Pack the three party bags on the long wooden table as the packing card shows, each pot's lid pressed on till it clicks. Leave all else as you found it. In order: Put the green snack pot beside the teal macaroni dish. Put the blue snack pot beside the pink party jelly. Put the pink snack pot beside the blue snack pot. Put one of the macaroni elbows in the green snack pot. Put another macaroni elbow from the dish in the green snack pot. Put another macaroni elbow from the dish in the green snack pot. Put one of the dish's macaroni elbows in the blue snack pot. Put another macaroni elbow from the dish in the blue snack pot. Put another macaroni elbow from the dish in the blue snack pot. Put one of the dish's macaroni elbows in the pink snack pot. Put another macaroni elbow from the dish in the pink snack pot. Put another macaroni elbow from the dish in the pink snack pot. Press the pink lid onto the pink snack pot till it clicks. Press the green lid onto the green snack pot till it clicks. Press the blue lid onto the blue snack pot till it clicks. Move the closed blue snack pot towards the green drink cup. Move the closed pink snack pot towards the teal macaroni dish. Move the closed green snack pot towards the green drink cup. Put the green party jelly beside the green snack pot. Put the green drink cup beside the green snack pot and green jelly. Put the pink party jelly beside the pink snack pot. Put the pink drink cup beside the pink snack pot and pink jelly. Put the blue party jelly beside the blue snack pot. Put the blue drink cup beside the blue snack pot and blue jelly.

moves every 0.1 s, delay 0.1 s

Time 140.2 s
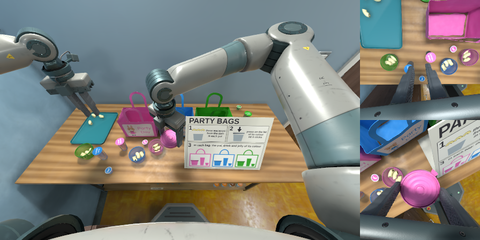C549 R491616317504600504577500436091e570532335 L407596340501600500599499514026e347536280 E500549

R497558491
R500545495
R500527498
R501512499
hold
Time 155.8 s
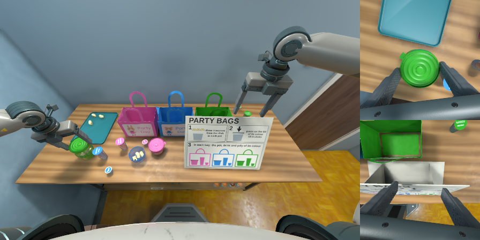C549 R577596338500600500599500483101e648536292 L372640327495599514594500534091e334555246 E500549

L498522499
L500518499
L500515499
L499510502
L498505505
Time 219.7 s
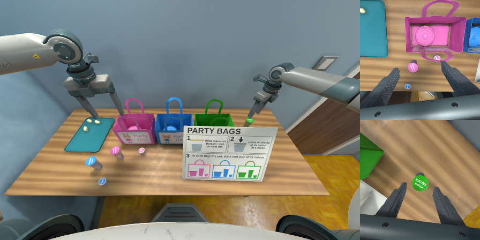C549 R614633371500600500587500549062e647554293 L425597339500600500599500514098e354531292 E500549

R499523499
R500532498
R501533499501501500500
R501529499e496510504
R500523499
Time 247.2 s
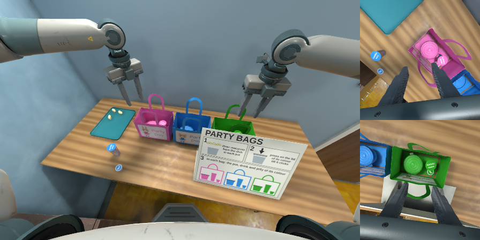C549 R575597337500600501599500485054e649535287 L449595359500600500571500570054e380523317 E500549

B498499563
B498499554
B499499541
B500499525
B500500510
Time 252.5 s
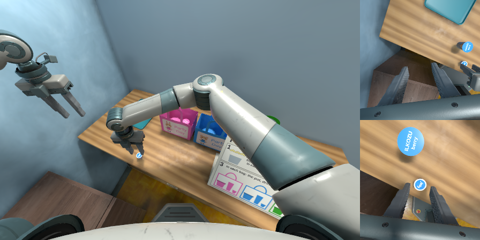C549 R445653321500600500600500492046e527563332 L388597339500600500599500514054e341539268 E500549

R501521499
R501513499
hold
hold
R501500499500500501481
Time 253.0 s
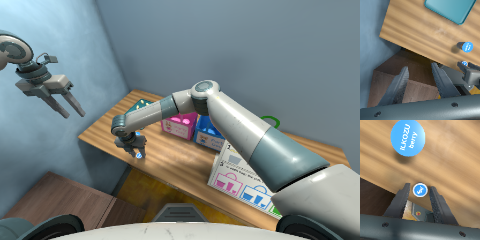C549 R445661321500600500600500492046e526568331 L388597339500600500599500514054e341539268 E500549

hold
hold
hold
R501497499
R502487499501500500494
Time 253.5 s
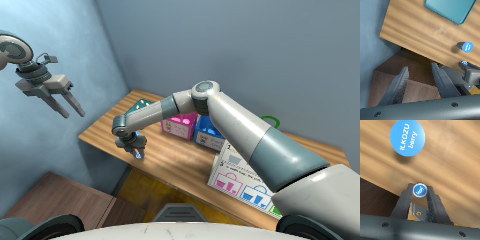C549 R445661321500600500600500492032e527569331 L388597339500600500599500514054e341539268 E500549

R504474499
R514459501500499500500
R526451503e524466511
R541450505499498499500e537464513
R551453506500497499500 Le501499502
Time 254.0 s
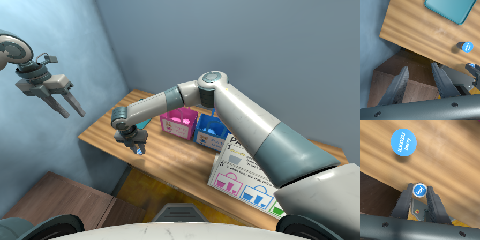C549 R451648322499600501600501493032e531561333 L388597339500600500599500514054e342539268 E500549

R557457507500496499500
R559459507500496500500
R559459508499496500500e557469505
R559459507499496499500e558470502
R559459507499496499500e557470498
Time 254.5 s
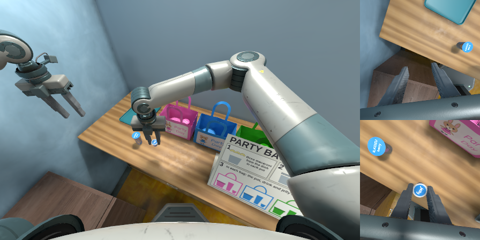C549 R473630325499600501600501499032e554548337 L388597339500600500599500514054e341539268 E500549

R559459507499496499500
R560459507499497499500
R559459507500497499500
R560459508500496499500
R559459508500496499500
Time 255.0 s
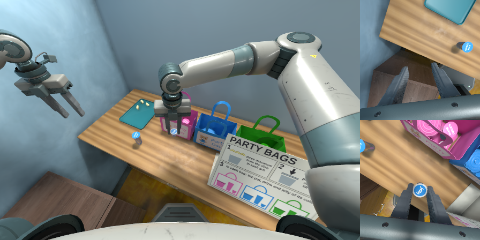C549 R497613328499600501600501504032e579535335 L388597339500600500599500514054e341539268 E500549

R559459507499496500500
R559459507499496500500
R560461508500496499500e557482473
R561463508500496499500
R564472508500496499500
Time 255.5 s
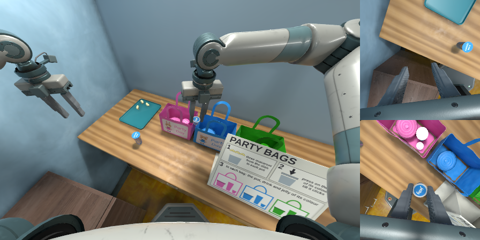C549 R522597331499600500600501510032e605527325 L387597339500600500599500514054e341539268 E500549

R567482508500496499500
R570491509500496499500
R571498509500496499500
R567507508500496500500e549518463
R560517507500497500500e542519466
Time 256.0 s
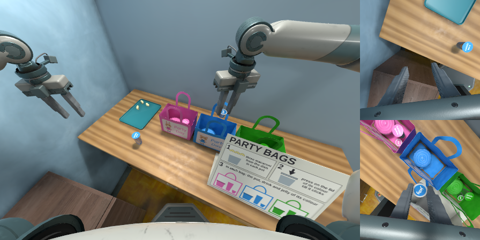C549 R550591335499600500599501516032e628528310 L387597339500600500599500514054e341539268 E500549

R542525505500498499500
R524528502500499499500
R509522500
hold
hold
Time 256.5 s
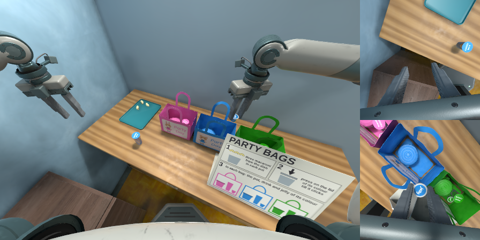C549 R563601337500600500598500518032e640536301 L387598339500600500599500514054e340539268 E500549

hold
hold
hold
R501510500
R500521500
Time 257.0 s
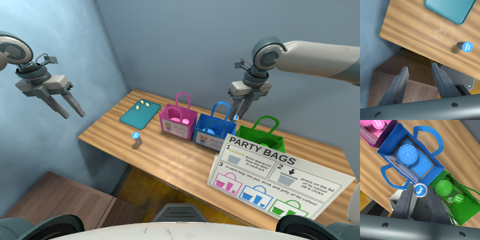C549 R563601337500600500598500518032e640536301 L387597339500600500599500514054e340539268 E500549

R500537499
R500547499
R501554499
R501556499e500527503
R501557498
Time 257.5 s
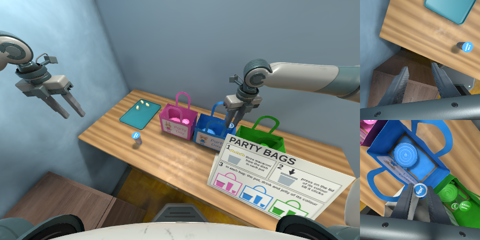C549 R563621337500600499598500518032e640547302 L387597339500600500599500514054e341539268 E500549

R501557499
R500557499
R501557499
R501554499
R501550498e495524503
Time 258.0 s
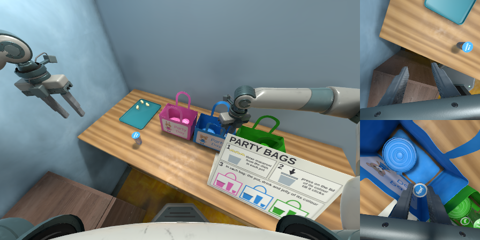C549 R563643337500600499598500518032e639556303 L387597339500600500599500514054e341539268 E500549

R500540499
R500530499
R500522499
R501517499501500500510
R501511499501500500508
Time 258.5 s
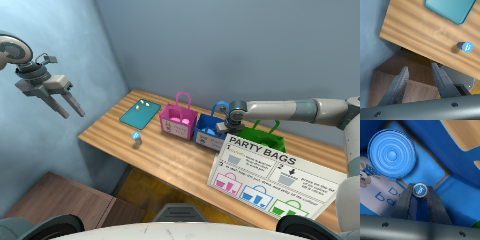C549 R563658337500600500598500518032e638565304 L387597339500600500599500514054e341539268 E500549

hold
hold
R500500499
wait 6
R501488499 L509504500
R501475499 L519511501501501500500
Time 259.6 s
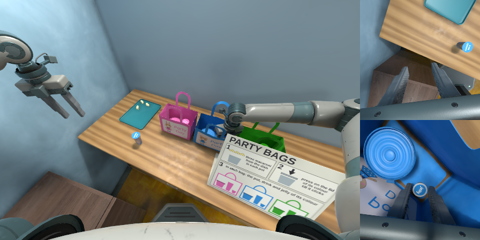C549 R563660337500600500598500518040e637567304 L387597339500600500599500514054e341539268 E500549

R501456499 L532521503502501500500
R501444499 L542528505504501500508
R500435499e505466498 L548533506504501501500
R500432499499500500500 L552535506504501500500
R501431499 L553535506504501500500
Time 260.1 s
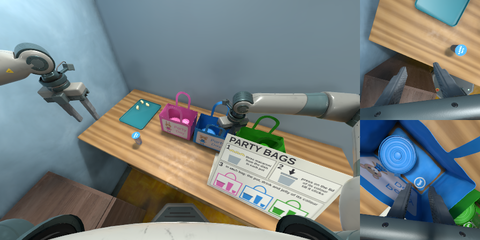C549 R563643337500600501598500518040e640558303 L400606341499600503599500513062e343540275 E500549

R501431499 L553536506504501500500
R501431498e500462497 L552536506505501500500
R501431498 L552536506505501500500e525508542
R503431498 L552535506505502500500e528508543
R509434498500501500500 L550533506e530509543
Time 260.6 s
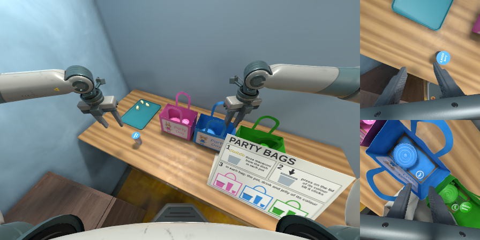C549 R563612337500600501598500518040e641540301 L424624344498600510599501511062e355542295 E500549

R527451497500504500500 L542528504503501499500e528511536
R546470496499507500500 L532521503503501499500
R561488495499509500500 L520512501
R567496495499510500500
R569500495500511500500
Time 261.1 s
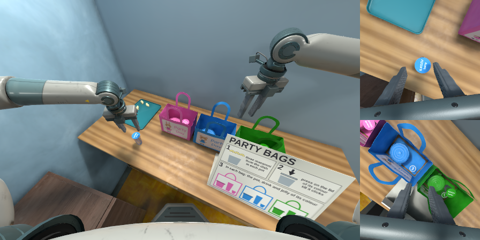C549 R578596336499600500599501511040e651537286 L438634346499599513600500510062e363546305 E500549

R569502495500511499500
R568502495500511499500
R568502495500511499500
R568502495500511499500
R566502495500510499500
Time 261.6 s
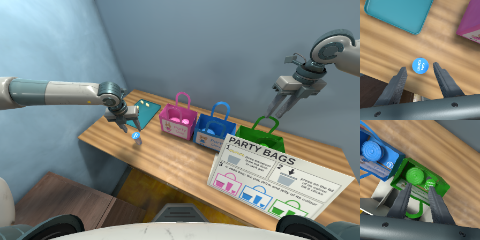C549 R604597334499600500600501496040e659542270 L438634346499599514600500509062e362546306 E500549

R556502495500508499500
R542501496500507499500
R525500498
R511499499500502499500
hold
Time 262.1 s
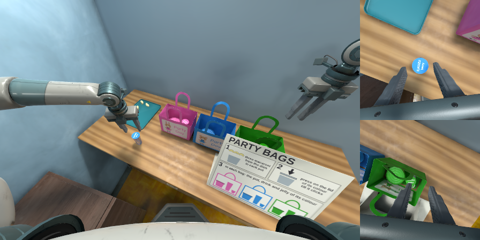C549 R626598333499600500599501485040e664546258 L438634346499599514600500509062e362546306 E500549

hold
hold
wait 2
R498499499
L498500499
hold
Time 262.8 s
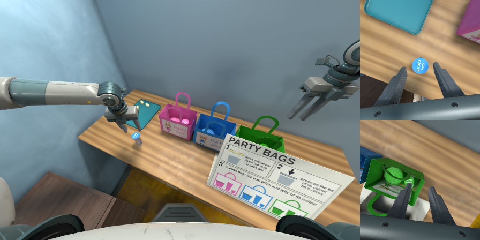C549 R627598333500600500599500484040e664546258 L438634346499599514600500509062e362546306 E500549

hold
hold
hold
L500511499
L500523500
L500533499500499501500
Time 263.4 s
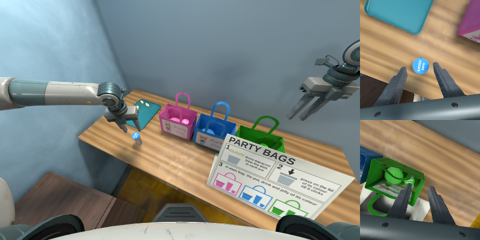C549 R627598333500600500599500484040e664546258 L438635346499599514600500509062e362547306 E500549

L499534499
L500530499
L500524499
L500515499
hold
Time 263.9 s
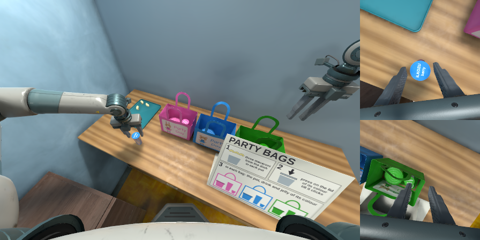C549 R627598333500600500599500484040e664546258 L438648346498599513599501510062e364554308 E500549

hold
L499500499500500500480
L499499499
hold
hold
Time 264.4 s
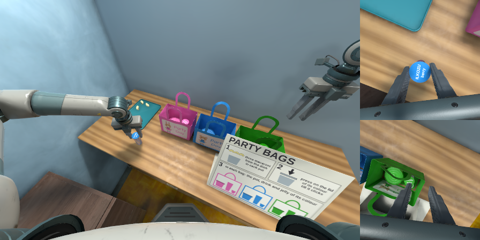C549 R627598333500600500599500484040e664546258 L438650346498599514599501510046e364555308 E500549

L499497499
L500487499501500499495e499491500
L501474499
L508458499500501500500
L516446499500503500500
L527440500500504500500
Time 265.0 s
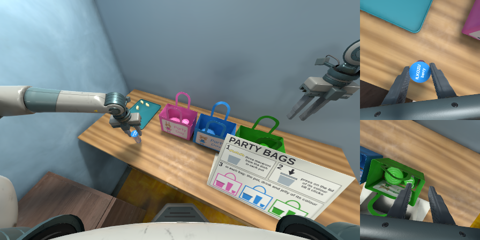C549 R627598333500600500599500484040e664546258 L439643346499599514599500510046e364551307 E500549

R499499499 L535440500500505500500e523465518
Re499496502 L539441500500505500500e530462521
L541442500500506500500
L541442500500506500500
L541442500499506500500
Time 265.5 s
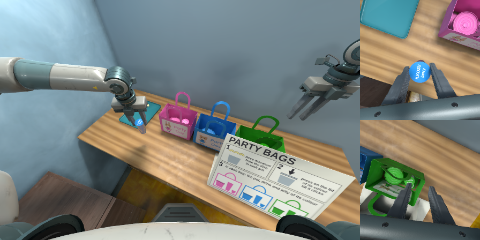C549 R626597333500600500599500484040e664545257 L453618346499599515600500503046e372536314 E500549

L540442500500506500500
L541442499500506500500
L542443499500506500500e536463511
L543445499500506500500
L549452500500507499500
